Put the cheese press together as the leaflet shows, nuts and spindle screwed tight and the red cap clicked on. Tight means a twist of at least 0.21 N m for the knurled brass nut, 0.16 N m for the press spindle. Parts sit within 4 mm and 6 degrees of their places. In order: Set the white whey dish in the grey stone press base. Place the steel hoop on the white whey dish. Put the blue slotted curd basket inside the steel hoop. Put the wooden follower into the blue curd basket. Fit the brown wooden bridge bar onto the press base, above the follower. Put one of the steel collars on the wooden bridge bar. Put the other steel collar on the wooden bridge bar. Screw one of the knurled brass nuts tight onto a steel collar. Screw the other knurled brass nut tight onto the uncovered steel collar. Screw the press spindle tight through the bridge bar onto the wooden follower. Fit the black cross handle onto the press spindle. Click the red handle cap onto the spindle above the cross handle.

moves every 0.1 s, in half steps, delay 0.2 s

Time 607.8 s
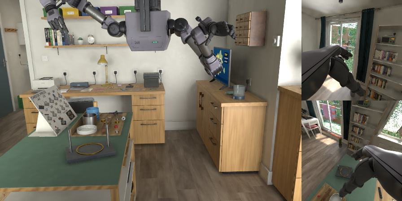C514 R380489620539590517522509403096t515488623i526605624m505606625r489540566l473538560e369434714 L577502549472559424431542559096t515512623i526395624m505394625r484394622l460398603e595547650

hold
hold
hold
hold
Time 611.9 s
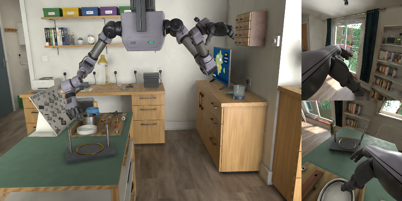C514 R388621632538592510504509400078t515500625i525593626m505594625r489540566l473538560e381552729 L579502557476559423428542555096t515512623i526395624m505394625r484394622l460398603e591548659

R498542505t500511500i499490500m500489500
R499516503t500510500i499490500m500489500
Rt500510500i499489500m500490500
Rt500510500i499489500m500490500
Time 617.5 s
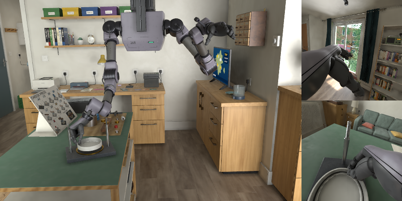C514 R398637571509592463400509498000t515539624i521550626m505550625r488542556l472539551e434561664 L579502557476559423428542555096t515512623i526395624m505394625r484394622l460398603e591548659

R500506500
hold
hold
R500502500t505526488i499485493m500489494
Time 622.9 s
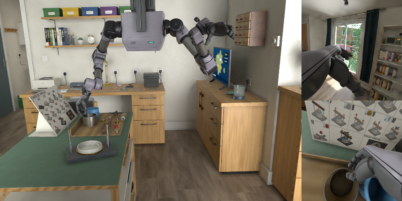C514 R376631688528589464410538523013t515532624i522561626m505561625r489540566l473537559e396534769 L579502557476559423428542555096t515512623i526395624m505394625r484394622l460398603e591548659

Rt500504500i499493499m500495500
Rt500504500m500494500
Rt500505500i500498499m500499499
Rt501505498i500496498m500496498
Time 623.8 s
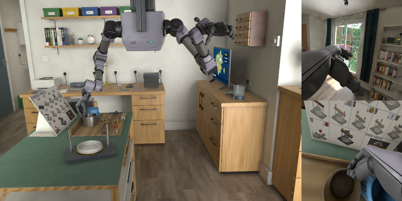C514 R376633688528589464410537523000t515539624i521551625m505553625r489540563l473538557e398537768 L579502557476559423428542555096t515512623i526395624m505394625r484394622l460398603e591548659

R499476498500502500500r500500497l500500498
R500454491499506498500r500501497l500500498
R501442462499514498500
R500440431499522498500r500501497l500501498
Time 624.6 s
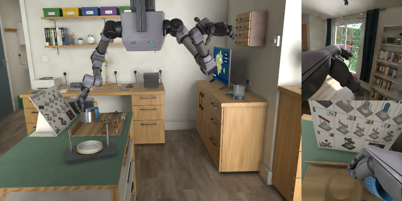C514 R376621676522589461414537535000t513540624i521550625m505553625r488542557l473538552e394539763 L579502557476559423428542555096t515512623i526395624m505394625r484394622l460398603e591548659

R501494428499522498500
R500518455499516498500
R501522484500508500500t507533482l500501499
hold
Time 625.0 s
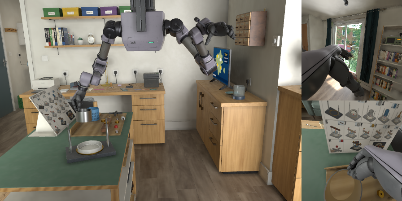C514 R376615658515589458421537550000t513540624i521550625m505553625r488543556l472539551e400556747 L579502557476559423428542555096t515512623i526395624m505394625r484394622l460398603e591548659

hold
hold
hold
R500496500498500496500 B502505497
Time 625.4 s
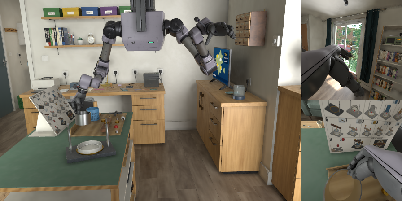C514 R376618656514590458423536552000t514540624i521550625m505553625r488543556l472540551e405559743 L579502557476559423428542555096t515512623i526395624m505394625r484394622l460398603e591548659

B504512491
B508522484
B511531478
Rt508533482 B514539472
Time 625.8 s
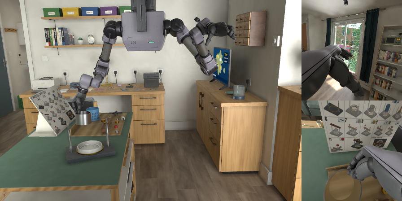C514 R378618656514589457424537554000t514540624i521550625m505553625r488543556l472540551e408559743 L579502555475559423429542556096t515512623i526395624m505394625r484394622l460398603e594548654

B517546468
B520552463
B522558459
B524563454
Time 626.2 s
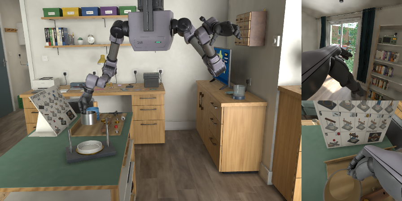C514 R389618657510589456429537559000t514540624i521550625m505553625r488543556l472540551e428559741 L582503540469559426433542562096t515512623i526395624m505394625r484394622l460398603e606548636

B525567452
B527569450
B527569451
B527569450
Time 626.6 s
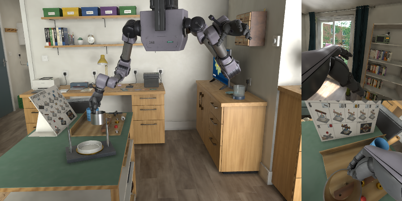C514 R405618657505589455436537567000t514540624i521550625m505553625r488543556l472540551e450559737 L583502519460559430441542569096t515512623i526395624m505394625r484394622l460398603e616548615

B525566452
R498498501 B525564453
B524561456
B521556460
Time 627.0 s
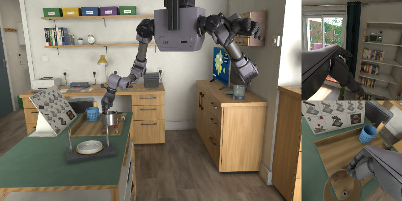C514 R425618655499589455446537575000t514540624i521550625m505553625r488543556l472540551e481559728 L582502493451559436451542576096t515512623i526395624m505394625r484394622l460398603e628548584

B518550464
B516543469
B513536474
B510527481
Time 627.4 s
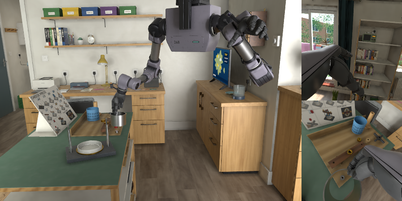C514 R441618650494589455455538581000t514540624i521550625m505553625r488543556l472540551e505559716 L578502471444559442460542581096t515512623i526395624m505394625r484394622l460398603e634548556

B506519486
B503509493
hold
hold
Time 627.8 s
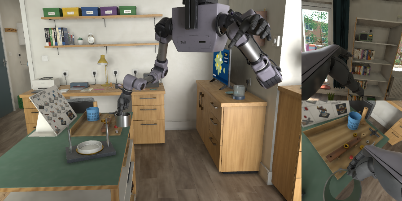C514 R448618648491589456460537584000t514540624i521550625m505553625r488543556l472540551e517559709 L574502461440559446465542584096t515512623i526395624m505394625r484394622l460398603e636548542

hold
hold
Rt509533482m500484491
hold
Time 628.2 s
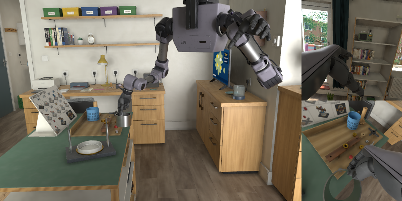C514 R449618648491589456460537584000t514540624i521550625m505553625r488543556l472540551e517559709 L574502460440559446466542584096t515512623i526395624m505394625r484394622l460398603e636548541

hold
R473496491
R443494479497502499500
R414490464498504501500
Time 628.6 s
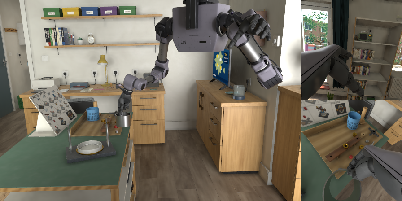C514 R449618648491589456460537584000t515539624i521550625m505553625r488543556l472540551e517559709 L574502460440559446466542584096t515512623i526395624m505394625r484394622l460398603e636548541

R404492454500506500500
R402492437
R412490425498504501500
R424492413497504499500
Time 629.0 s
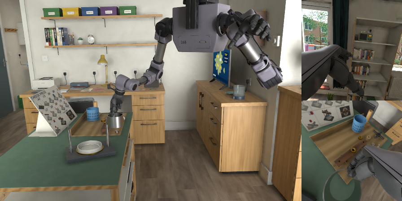C514 R434618641490589456462537585000t515539624i521551625m505553625r488543556l472540551e505562700 L574502460440559446465542584096t515512623i526395624m505394625r484394622l460398603e636548541

R433492404498506501500
R441490398498506501500
R450490393
R461490388500504500500
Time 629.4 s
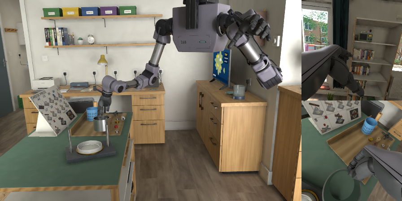C514 R417616624489589456465538586000t515539624i521551625m505553625r488543556l472540551e495566677 L574502460440559446465542584096t515512623i526395624m505394625r484394622l460398603e636548541

R475492385500506500500
R495496380498506501500
R508500389
R511520414498504501500
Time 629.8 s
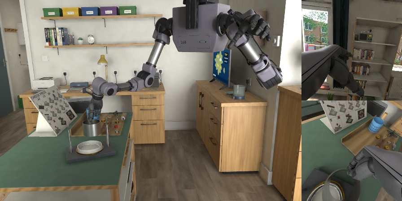C514 R409615602487589457468537587000t515539624i521551625m505553625r488543556l472540551e489564650 L574502460440559446465542584096t515512623i526395624m505394625r484394622l460398603e636548541

R508534447
R504528480
Rt506534481i499484492m500485491
hold
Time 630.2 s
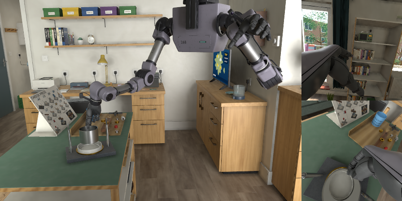C514 R411620584486589458470537588000t516539624i521551625m505553625r488543556l472540551e489558631 L574502460440559446465542584096t515512623i526395624m505394625r484394622l460398603e636548541

hold
hold
hold
hold
